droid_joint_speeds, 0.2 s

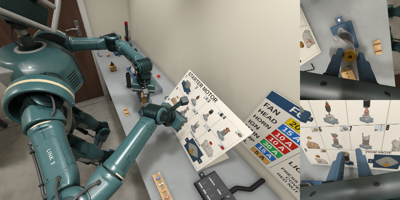R joints 48 76 -45 116 -118 51 29, 533 -331 198, 75 19 -64, 24 -97 -1, 24. L joints 91 -9 -88 71 -89 92 -38, 425 -132 153, 0 0 -100, -88 47 0, 30. Torso joints 410. Base. Camera 252 -613 673, 28 64 -71, 93 -37 3

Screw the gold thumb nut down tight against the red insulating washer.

[0.00, 0.00, 0.00, 0.00, 0.00, 0.00, 0.00, 0.78, 0.00, 0.04, 0.00, 0.06, -0.01, -0.05, 1.99, 0.72, 0.000, 0.000, 0.000, 0.00]
